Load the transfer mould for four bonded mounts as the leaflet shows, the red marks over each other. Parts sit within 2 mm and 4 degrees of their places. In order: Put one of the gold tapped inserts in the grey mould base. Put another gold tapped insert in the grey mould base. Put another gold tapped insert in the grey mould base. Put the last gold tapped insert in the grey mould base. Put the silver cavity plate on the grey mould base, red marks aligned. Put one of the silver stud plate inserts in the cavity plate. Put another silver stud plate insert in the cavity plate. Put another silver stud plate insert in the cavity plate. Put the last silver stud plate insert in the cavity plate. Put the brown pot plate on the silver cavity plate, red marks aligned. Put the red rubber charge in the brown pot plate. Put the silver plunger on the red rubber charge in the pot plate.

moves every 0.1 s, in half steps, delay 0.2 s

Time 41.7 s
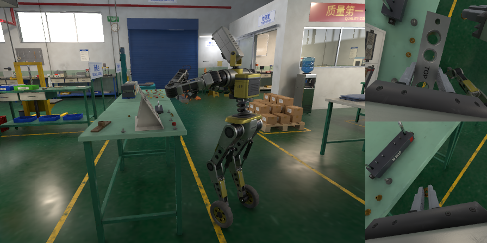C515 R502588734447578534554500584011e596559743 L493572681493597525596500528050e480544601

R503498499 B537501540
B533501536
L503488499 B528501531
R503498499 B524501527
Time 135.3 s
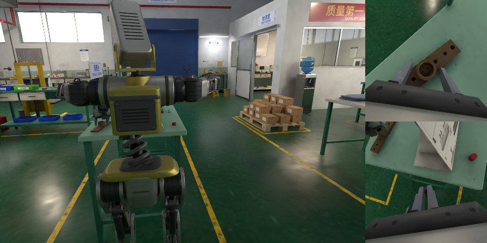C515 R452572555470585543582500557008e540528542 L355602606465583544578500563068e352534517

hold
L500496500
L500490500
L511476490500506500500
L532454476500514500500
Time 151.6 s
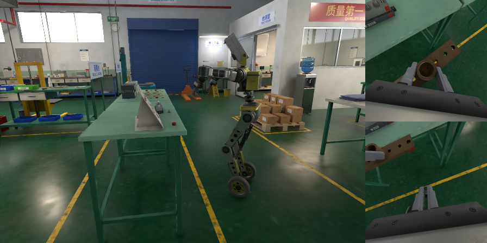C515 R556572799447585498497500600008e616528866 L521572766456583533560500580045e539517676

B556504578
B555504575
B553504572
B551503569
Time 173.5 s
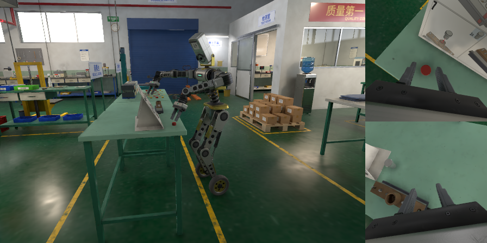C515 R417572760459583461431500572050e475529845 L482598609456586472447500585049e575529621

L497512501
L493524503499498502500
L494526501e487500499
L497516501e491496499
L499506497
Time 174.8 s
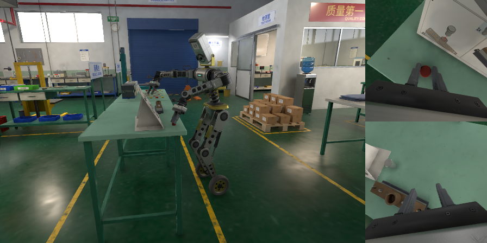C515 R417572760459583461431500572050e475529845 L481603609456585472447500585027e572529621

L500486504
L490474530500504500500
L479464558500508500500
L472468584500514500500
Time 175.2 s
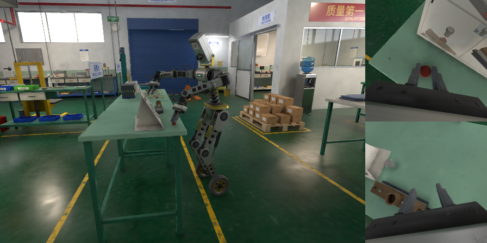C515 R417572760459583461431500572050e475529845 L481601610456585472447500585027e572529621

L466476600500516500500
L465480606500516500500
Re498500499 L464480608500518500500e442488505
L464482608501518498500
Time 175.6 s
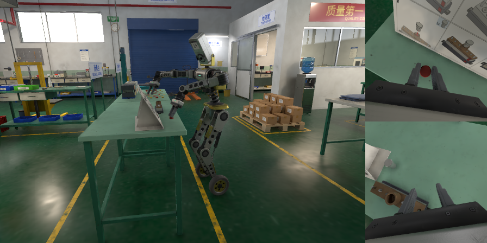C515 R417572760459583461431500572050e475529845 L474594628453585477456500590027e568528621

L464480608501518498500
L464480608502518501500
L464480608502518501500e427488522
L467480607500516500500
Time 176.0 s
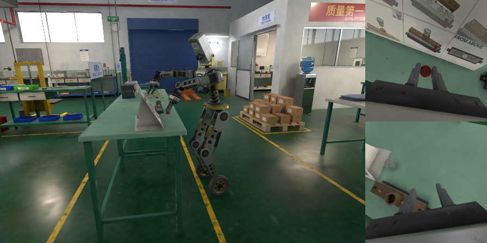C515 R417572760459583461431500572050e475529845 L467590651451585483468500595027e555526622

L467480607500516500500
L464480608500518500500
L465480606500518500500e424486544
L465480606500518500500e423486553
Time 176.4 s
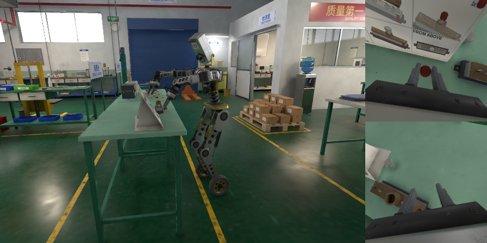C515 R417572760459583461431500572050e475528845 L459586674449585489479500598027e539524628

L465478606500518500500e427486558
L465480609502518501500e433488559
L465480609502518501500
L465478606500516500500
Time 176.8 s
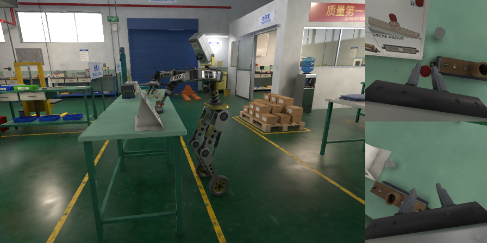C515 R417572760459583461431500572050e475529845 L452582697448586496492500600027e522522639

L465478606500516500500
L467480607502518501500
L467482603502518501500
L472490584500514500500
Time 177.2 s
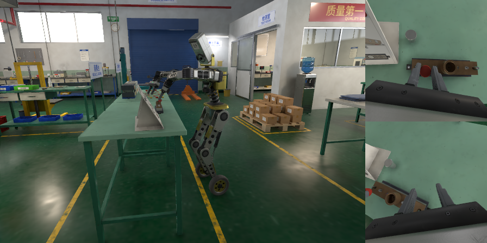C515 R417572760459583461431500572050e475529845 L444577719448586502505500600027e509520654

L480502564500510500500e477500550
L490514534e488500530
L497520512e496506509
hold
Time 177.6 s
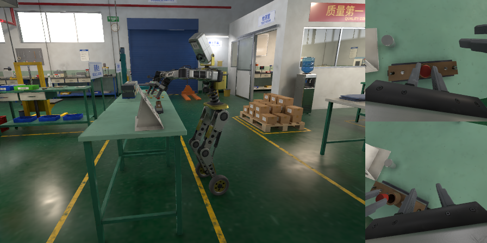C515 R417572760459583461431500572050e475529845 L439576736449586507514500599027e501520668

L500504500
hold
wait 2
L501506498
L501512498
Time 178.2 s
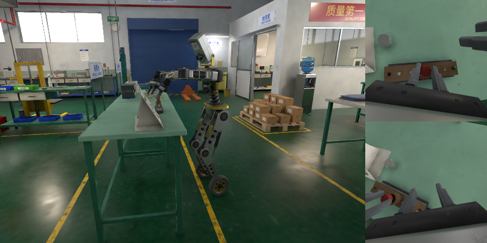C515 R417572760459583461431500572050e475529845 L439578737449585507514500599027e501521669

L500516500
L500518500
L500516500
L500514500
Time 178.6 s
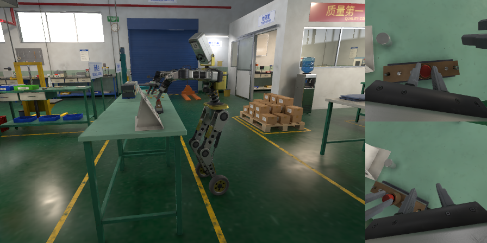C515 R417572760459583461431500572050e475529845 L439581736449586507514500599027e501522669

L500508500
hold
hold
L500500500500500500511
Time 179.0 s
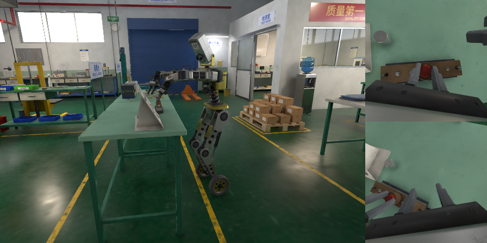C515 R417572760459583461431500572050e475529845 L439584736449585508514500599027e501524669

hold
hold
hold
hold
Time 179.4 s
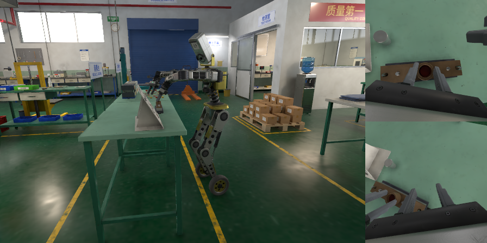C515 R417572760459583461431500572050e475529845 L439584736449585508514500599038e501524669

L500496500
L504488498499500502511
L522474481
R500502496500500500514 L544466462501500503500
R499510468500492500500 L566468443501500503500
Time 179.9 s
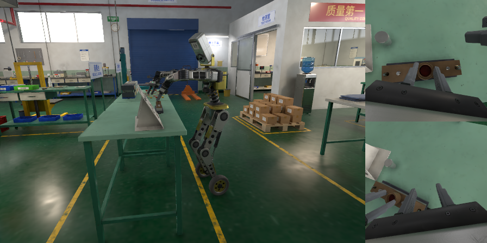C515 R417572760459583461431500572050e475529845 L440582736448585507514500599038e501523669

R497520438501484498500 L580474432501500503500
R496528414501478498500 L583480427500500504500
R496532400500476500500 L582482429500500504500e564484420
R495534394500474500500 L577484436501500503500e567486426
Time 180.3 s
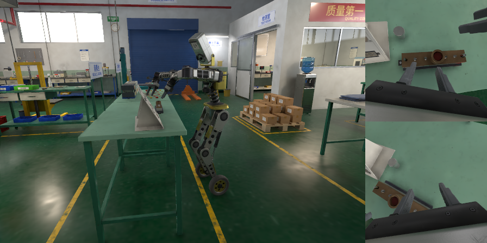C515 R417575752463583458426500567064e472530840 L454575724446584508514500599049e508519655

R495532394500472500500 L567484444501500503500e564492439
R496534395502472501500 L547490461e547494457
R495534394502472501500 L527494477
R495534394500472500500 L511498490500500500500
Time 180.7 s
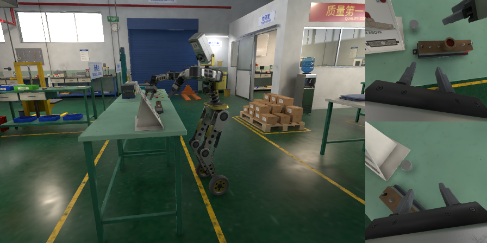C515 R416582729472583452414500551064e464533823 L469572711443582508514500599049e522517640

R495534397500474500500
R496528407500476500500
R496524419500480500500
R495516445499486502500
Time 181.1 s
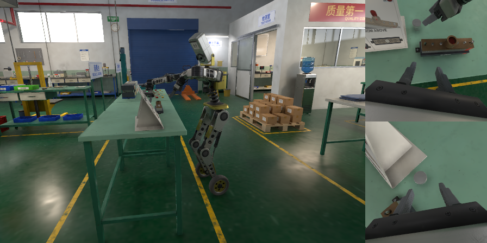C515 R415589707482584449405500533064e461538801 L472571709443582508515500599049e526516637

R497510467499492502500
R499504487
hold
R499500502500500500500
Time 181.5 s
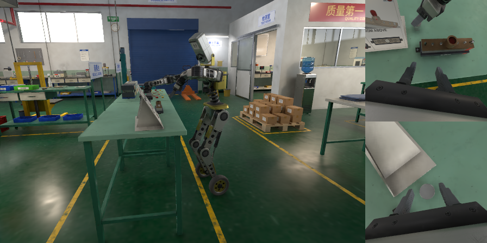C515 R415592696487584447403500524064e463541785 L472571709443582508515500599049e526516637

hold
hold
L501500498
hold
hold
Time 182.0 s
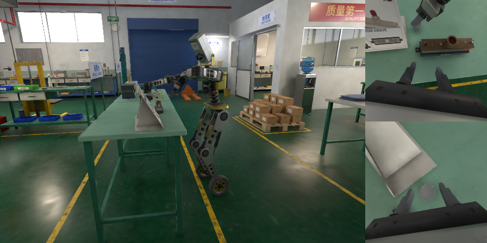C515 R415592696487584447403500523064e463541784 L472571709443582508515500599049e526516637

hold
hold
R498502499
hold
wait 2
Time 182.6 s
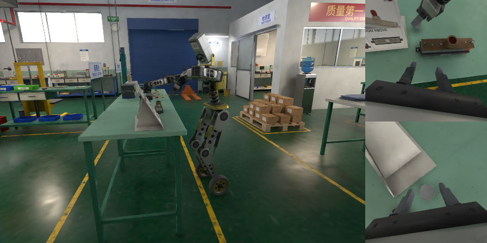C515 R414592696487584447403500523064e463541784 L472571709443582508515500599049e526516637

R500516500
R500530500
R500534500
R500524500
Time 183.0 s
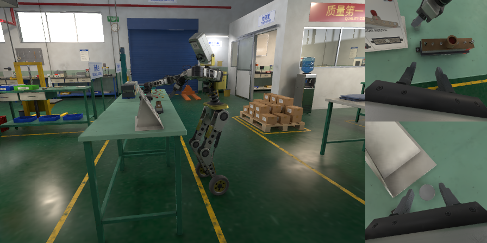C515 R414595696487584447403500523064e463541784 L472571709443582508515500599049e526516637

R500512500
hold
R500500500
R500500500500500500468
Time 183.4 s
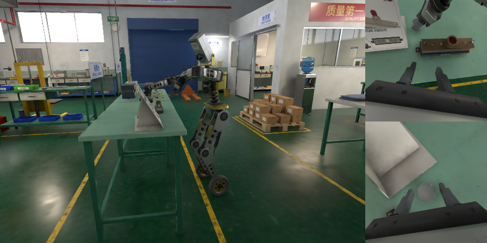C515 R414599696487584447403500523064e464544783 L472571709443582508515500599049e526516637

hold
hold
hold
hold
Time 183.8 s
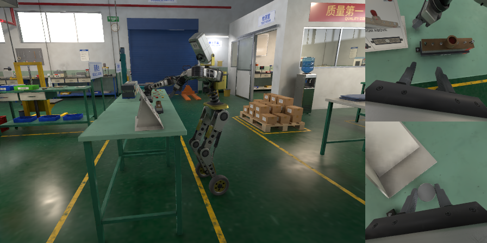C515 R414599696487584447403500523043e464544783 L472571709443582508515500599049e526516637

R500494500
R500484500
R504454505
R510426514500504500500
R522412533500516500500
R534416551500528500500
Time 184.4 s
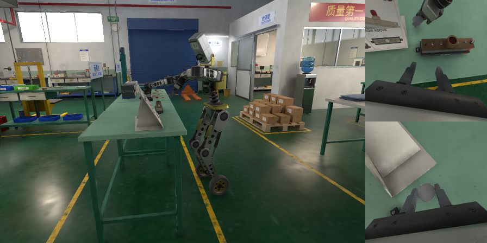C515 R415593697487584447403500524043e463542784 L472571709443582508515500599049e526516637

R539422561500532500500
R543426566500532500500
R547434571500534500500
R551446576500534500500
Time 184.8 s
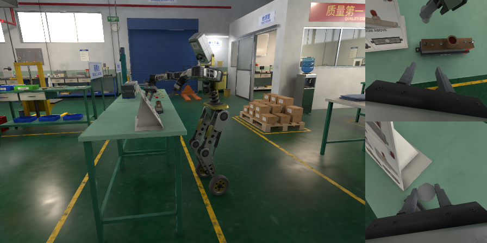C515 R422576708477584451409500542043e460532800 L472571709443582508515500599049e526516636

R555464581500532500500
R557482582500532500500
R547502571499528497500
R536516554499522497500
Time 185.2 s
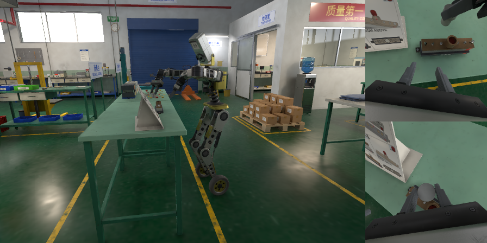C515 R433566724465584458422499562043e462525817 L472571709443582508515500599049e526516636

R522528536501512498500e510504525
R514534519
R506530509
R502524504
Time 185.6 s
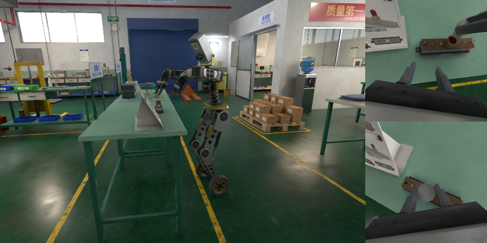C515 R439570734461584463431500572043e465525827 L472571709443582508515500599049e526517636

R501512503
R500504500
hold
hold
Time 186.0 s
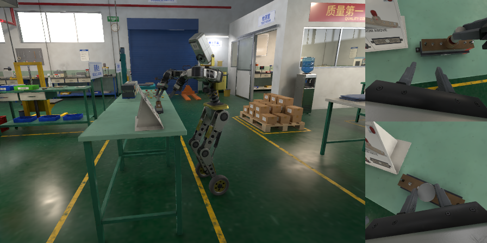C515 R440575735461584462431500572043e465527828 L472571709443582508515500599049e526517637

hold
R501502498
R499506497
R499512497
R501514498499502502500
R502514501
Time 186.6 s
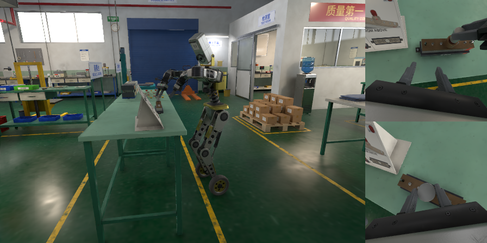C515 R440576735461584462431500572043e465528827 L472571709443582508515500599049e526517637

R502510501500500500500
hold
R500500500
hold
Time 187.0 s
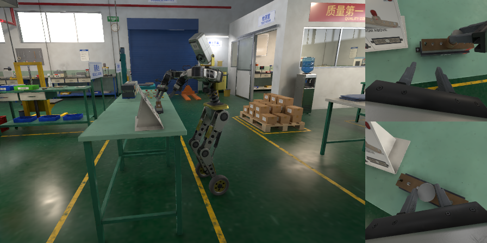C515 R440579735460584462431500572043e465529827 L472571709443582508515500599049e526517637

hold
R500502500500500500510
hold
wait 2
R500490500
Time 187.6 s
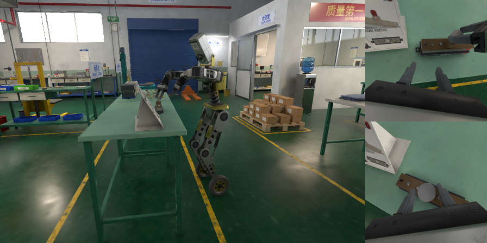C515 R440579735460584462431500572053e465529827 L472571709443582508515500599049e526517637

R500472500
R509454508500496500497
R526442519500490500500
R544436535499484502500
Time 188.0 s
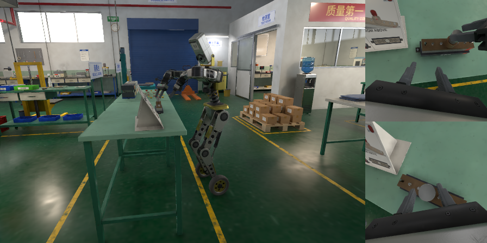C515 R440575735460584462431500572052e465528827 L472571709443582508515500599049e526517637

R558436547499478502500e533474567
R562442552496476502500e543476570
R558450547497476501500
R547462535497480501500
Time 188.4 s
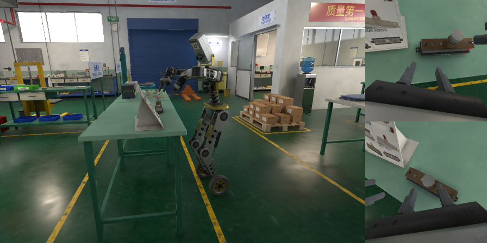C515 R450562743465583457422500563050e470523837 L472571709443582508515500599049e526516636

R529474521500486500500
R514488511
R505496503
hold
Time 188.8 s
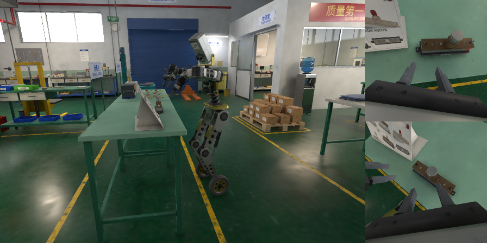C515 R458554749470582451415500553050e477521847 L472571709443582508515500599049e526516636

hold
hold
hold
hold
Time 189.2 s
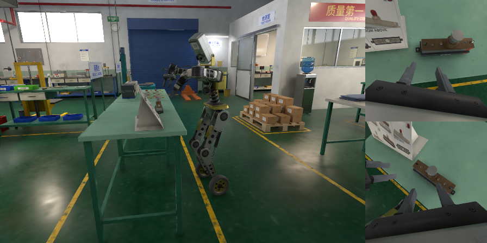C515 R458554750470582452415500553050e477520847 L472571709443582508515500599049e526516637

hold
hold
hold
hold
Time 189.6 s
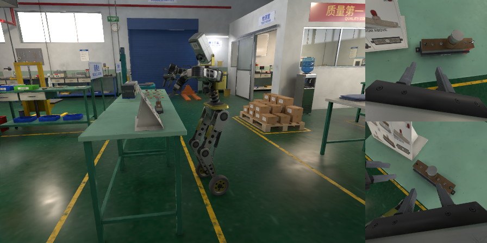C515 R458554750470582452415500553050e477520847 L472571709443582508515500599049e526516637

done
